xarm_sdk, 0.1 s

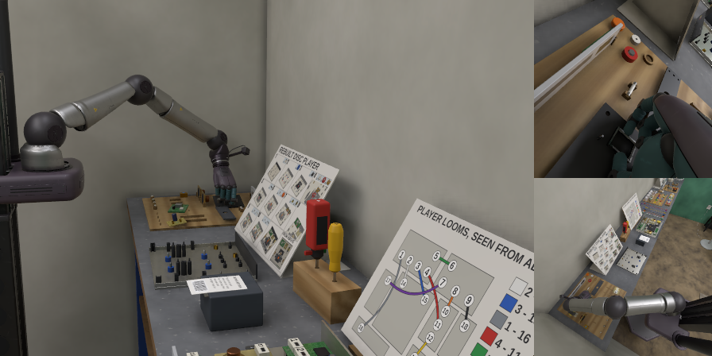R 640 206 832, 0 12 -99, 8 -99 -12, 13, tips 17 27 107, 18 66 107, 6 44 66, -10 40 58, -21 39 53. Base. Camera 225 -1802 1368, 26 94 -21, 96 -26 1
arm.set_servo_cartesian([639.7, 205.5, 832.1, -172.9, -0.8, 4.5])
arm.set_gripper_position(111)
arm.move_thumb(16.9, 27.0, 106.5)
arm.move_index(17.6, 65.5, 107.5)
arm.move_middle(6.3, 43.7, 65.6)
arm.move_ring(-9.6, 40.2, 58.2)
arm.move_little(-21.1, 39.5, 52.6)
base.move(0.0, 0.0, 0.0)

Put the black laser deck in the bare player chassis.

arm.set_servo_cartesian([639.8, 205.4, 841.0, -173.0, -0.8, 4.5])
arm.set_gripper_position(0)
arm.move_thumb(18.0, 37.6, 102.2)
arm.move_index(19.6, 54.4, 102.3)
arm.move_middle(6.3, 43.7, 64.1)
arm.move_ring(-9.7, 40.1, 58.0)
arm.move_little(-21.0, 40.2, 51.6)
base.move(-0.1, 0.0, 0.0)
